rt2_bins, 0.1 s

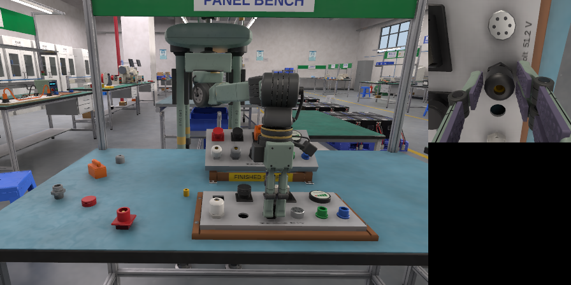R 893 149 55, 0 0 -100, 100 3 0, 39. Base. Camera 1429 16 336, -97 1 -26, 1 100 1

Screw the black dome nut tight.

0 128 128 128 128 128 168 171 128 128 128
